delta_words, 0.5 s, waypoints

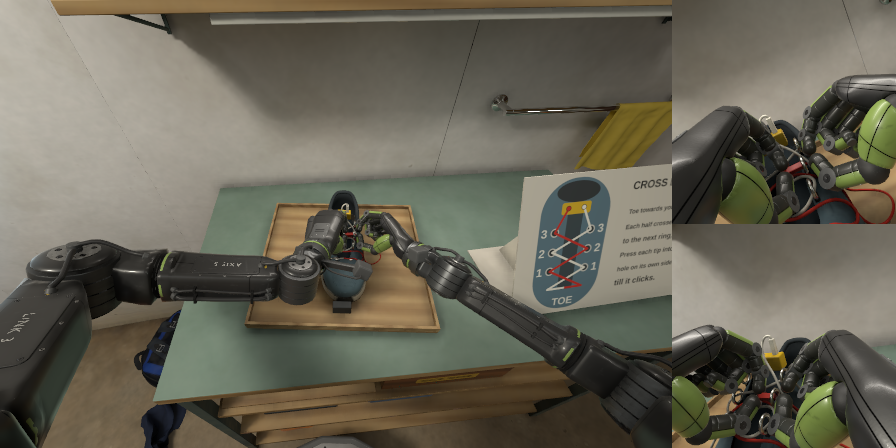R 43 476 441, -85 46 26, 7 -40 91, 0, tips 18 38 105, 19 56 106, 7 43 71, -10 41 63, -21 39 57. L 20 476 442, 32 79 52, -5 57 -82, 0, tips 17 -37 106, 19 -53 107, 7 -45 63, -10 -43 56, -22 -42 51. Base. Camera 574, 0 71 71, 100 0 0

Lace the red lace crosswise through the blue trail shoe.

R right 13 up 21 near 3 tipaway 0 open 2t499495502i499504502m500500503r500500502l500500502 L left 22 up 16 near 3 tipnear 3 ccw 3 tipleft 11t502486492i503512492m500500500r500500500l500500500 B500500500
